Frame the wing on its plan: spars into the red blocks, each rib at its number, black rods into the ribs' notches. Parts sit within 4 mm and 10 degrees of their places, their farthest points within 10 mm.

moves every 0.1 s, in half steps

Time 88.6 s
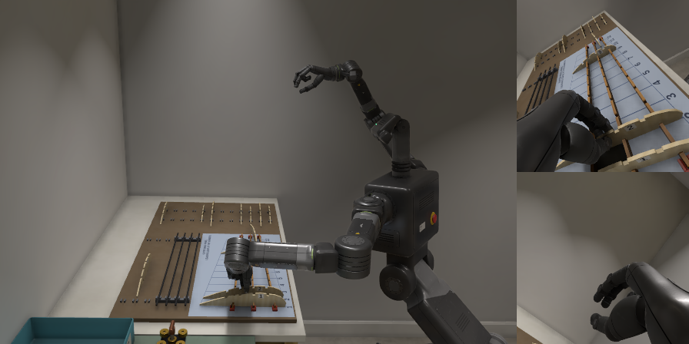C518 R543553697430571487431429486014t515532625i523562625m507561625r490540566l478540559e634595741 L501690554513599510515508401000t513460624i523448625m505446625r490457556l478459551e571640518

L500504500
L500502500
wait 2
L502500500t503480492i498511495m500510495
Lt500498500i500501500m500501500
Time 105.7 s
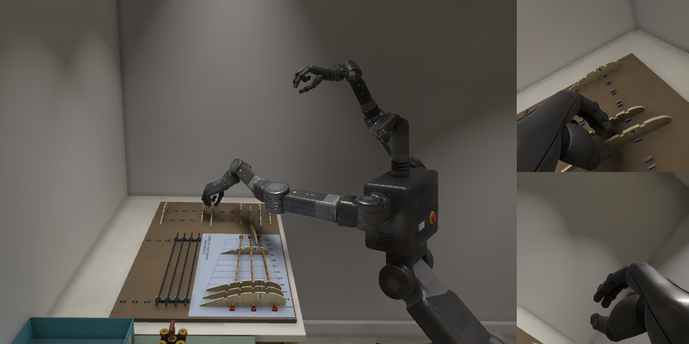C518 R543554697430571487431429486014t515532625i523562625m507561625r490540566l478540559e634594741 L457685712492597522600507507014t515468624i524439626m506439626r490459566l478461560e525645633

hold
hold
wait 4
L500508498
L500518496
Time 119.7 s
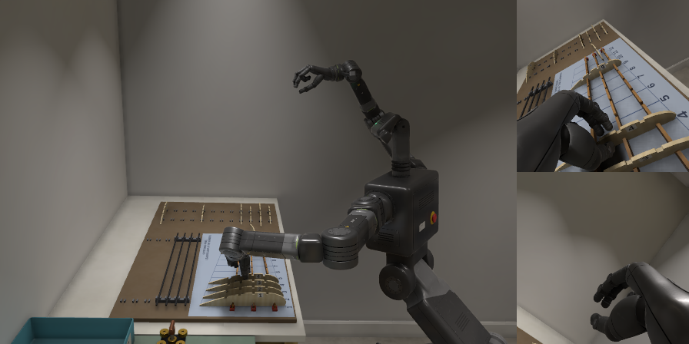C518 R543554697430571487431429486014t515532625i523562625m507561625r490540566l478540559e634594741 L500689575517598512511510401014t515468624i524439625m506439625r490459560l478460554e563635521

L502460502
L502444502r500499503
L502440502r500500502l500500502
L502450500
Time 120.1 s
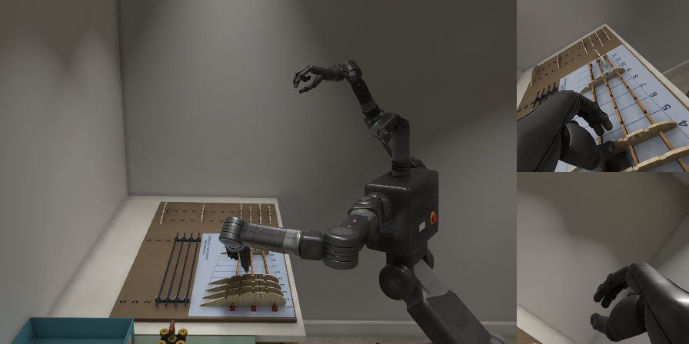C518 R543554697430571487431429486014t515532625i523562625m507561625r490540566l478540559e634594741 L500681575517598512511510401014t515468624i524439626m506438625r490459565l479461559e564635521

L502470500r500501501
L500486502
hold
hold
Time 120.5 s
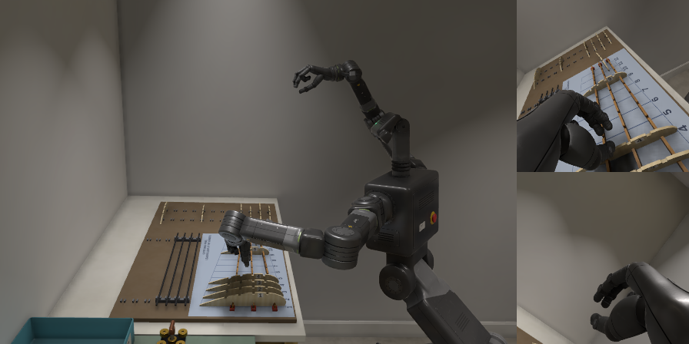C518 R543554697430571487431429486014t515532625i523562625m507561625r490540566l478540559e634594741 L500677575517598512511510401014t515468624i524439626m506438625r490460566l478461560e564635521

hold
Le498510500
Le496522500
Le496530500
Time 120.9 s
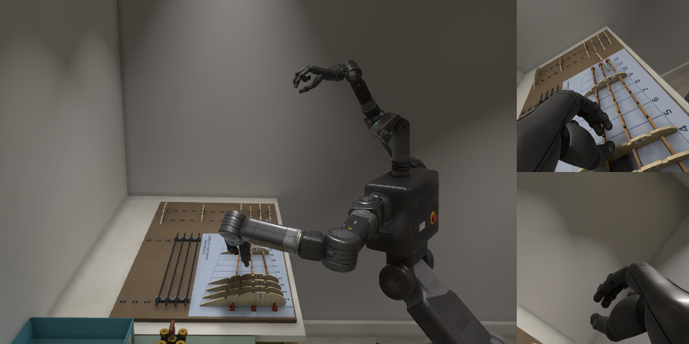C518 R543554697430571487431429486014t515532625i523562625m507561625r490540566l478540559e634594741 L500677575517598512511510401014t515468624i524439626m506438625r490460566l478461560e563636521

Le498530500
Le500530500
Le496530502
Le496532502
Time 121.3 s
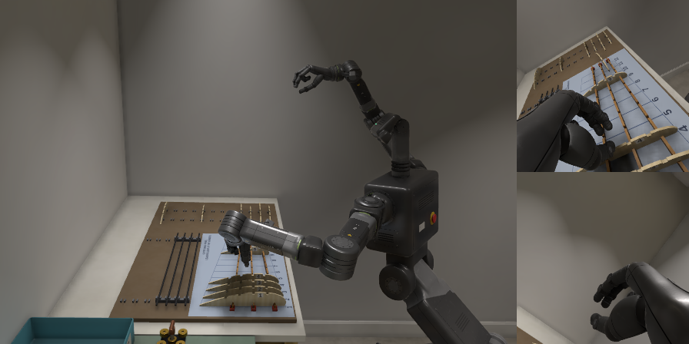C518 R543554697430571487431429486014t515532625i523562625m507561625r490540566l478540559e634595741 L500677575517598512511510401014t515468624i524439626m506438625r490460566l478461560e563642521

Le496532502
Le494530502
Re498500500 Le494530504
Le496530506
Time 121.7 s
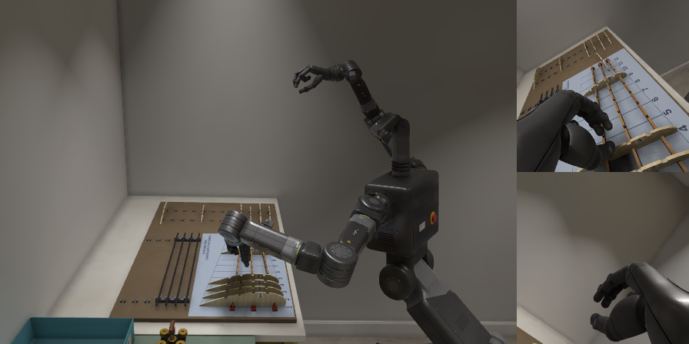C518 R543554697430571487431429486014t515532625i523562625m507561625r490540566l478540559e634595741 L500677575517598512511510401014t515468624i524439626m506438625r490460566l478461560e562648522

Le492532508
Le494532508
hold
Le496512504
